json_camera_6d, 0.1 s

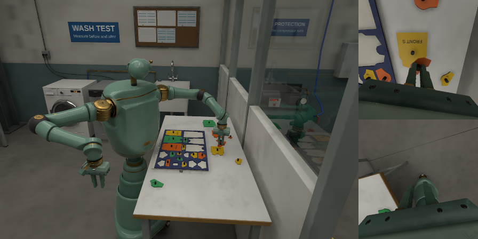R -386 315 1058, -1 92 39, -100 -5 9, 26. L 294 166 1556, 1 92 39, 94 12 -32, 11. Base. Camera 827, 1 -92 -39
{"right": {"position": [-0.386, 0.315, 1.058], "rotation": [-0.097, 0.386, -0.917, -0.995, -0.048, 0.085], "gripper": 0.026}, "left": {"position": [0.294, 0.166, 1.556], "rotation": [0.344, -0.372, 0.862, 0.939, 0.122, -0.322], "gripper": 0.011}, "base": [0.000, 0.000, 0.000]}

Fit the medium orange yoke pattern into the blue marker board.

{"right": {"position": [-0.387, 0.314, 1.058], "rotation": [-0.097, 0.386, -0.917, -0.995, -0.048, 0.086], "gripper": 0.026}, "left": {"position": [0.233, 0.171, 1.545], "rotation": [0.064, -0.388, 0.920, 0.998, 0.027, -0.058], "gripper": 0.000}, "base": [0.000, 0.000, 0.000]}
